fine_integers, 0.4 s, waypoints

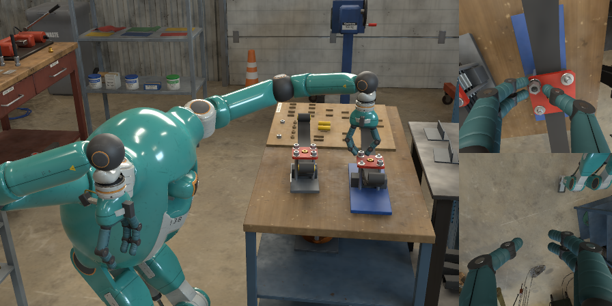R 267 -460 233, 0 0 -100, 0 100 0, 40, tips 0 -29 145, 12 28 146, -12 28 146. L 567 465 128, 0 0 -100, 100 3 0, 21, tips 0 19 145, 12 -19 146, -12 -19 146. Base. Camera 896 -1214 886, -40 82 -41, 91 42 -4
26675,-45991,23322,44,-31381,-13,4014,0,-2930,14511,1152,2832,14630,-1152,2755,14641,56669,46467,12783,-21874,-22524,37,2084,0,1939,14519,1152,-1859,14626,-1151,-1851,14638,0,0,0

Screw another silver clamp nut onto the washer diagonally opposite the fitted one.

26665,-45993,23328,43,-31383,-14,4078,0,-2934,14506,1152,2842,14624,-1151,2732,14648,56579,46667,12736,-9292,-29969,-76,2077,0,1877,14513,1152,-1870,14621,-1152,-1870,14635,-2,5,0
